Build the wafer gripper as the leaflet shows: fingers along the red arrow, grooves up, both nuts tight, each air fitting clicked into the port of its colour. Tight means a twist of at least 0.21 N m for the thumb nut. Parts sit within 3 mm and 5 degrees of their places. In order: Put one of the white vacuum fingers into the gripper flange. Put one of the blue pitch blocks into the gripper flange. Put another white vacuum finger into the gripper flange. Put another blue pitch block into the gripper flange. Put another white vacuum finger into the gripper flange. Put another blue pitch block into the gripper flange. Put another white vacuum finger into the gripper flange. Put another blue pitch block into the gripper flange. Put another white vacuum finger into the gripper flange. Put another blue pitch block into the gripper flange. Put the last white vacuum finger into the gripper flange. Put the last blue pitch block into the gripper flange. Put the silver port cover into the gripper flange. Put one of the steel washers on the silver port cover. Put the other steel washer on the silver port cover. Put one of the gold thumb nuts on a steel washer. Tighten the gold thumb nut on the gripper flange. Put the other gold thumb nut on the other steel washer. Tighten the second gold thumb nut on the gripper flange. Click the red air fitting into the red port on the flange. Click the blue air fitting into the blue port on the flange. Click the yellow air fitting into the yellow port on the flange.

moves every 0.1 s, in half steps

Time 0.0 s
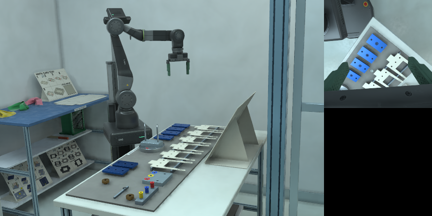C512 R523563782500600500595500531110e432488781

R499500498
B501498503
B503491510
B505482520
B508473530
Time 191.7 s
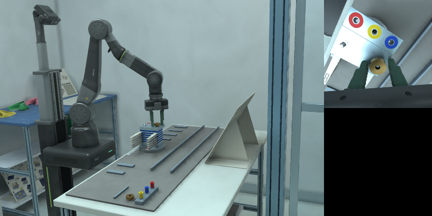C512 R489612672500600500595500530037e424492696

R497498500500386500500
R497498500500386500500
R497498500500386500500
R498500501500386500500
R500500500500386500500
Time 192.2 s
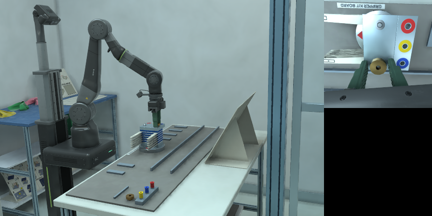C512 R489612673500600500521500598037e424492696

R500500500500388500500
R497498500500388500500
R497498500500386500500
R497500500500386500500
R500500500498386501500
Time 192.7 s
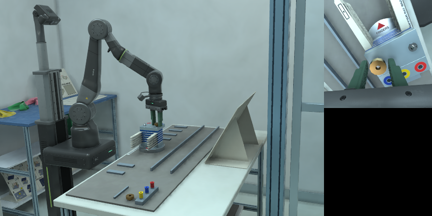C512 R489612672500600500426500567037e424492696

R500500500498386501500
R498498501500386500500
R497498500502388499500
R497498500500388500500
R499500498500386500500
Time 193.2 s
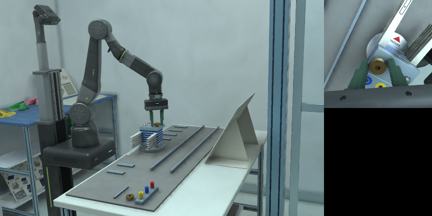C512 R489612672500600500405500470037e424492696

R500500500500394500500
R500500500500434500500
R498498501500474500500
hold
R497498500500500500463
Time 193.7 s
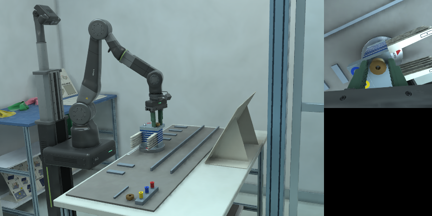C512 R489612673500600500432500427037e424492696

hold
hold
R500500500
hold
hold
R499500498500544500500
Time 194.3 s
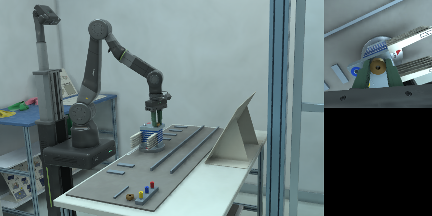C512 R489612673500600500432499427027e424492696

R499500498500586500500
R499500498499602498500
R499500498499604498500
R499500498499604498500
R499500498500604500500
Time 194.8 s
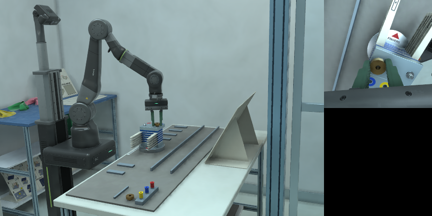C512 R489612673500600500400500506027e424492696

R499500498500604500500
R499500498499604498500
R499500498499604498500
R499500498500604500500
R499500498500604500500
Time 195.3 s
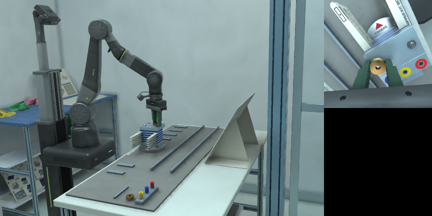C512 R489612673500600500447500585027e424492696

R499500498499604498500
R499500498500604500500
R499500498500604500500
R499500498500604500500
R499500498500604500500
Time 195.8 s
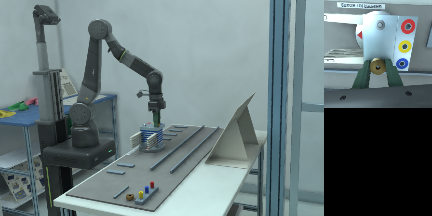C512 R489612673500600500539500592027e424492696

R499500498498604501500
R499500498498604501500
R499500498500604500500
R499500498500604500500
R499500498500604500500
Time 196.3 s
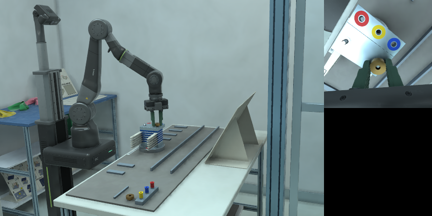C512 R489612673500600500598500522027e424492696

R499500498500606500500
R499500498500606500500
R499500498500598500500
R499500498500562500500
R499500498500524500500
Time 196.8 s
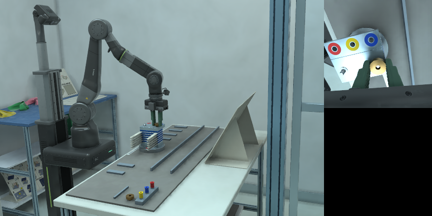C512 R489612673500600500582500443027e424492696

hold
hold
R499500498500534500500
R499500498500566500500
R499500498500578500500
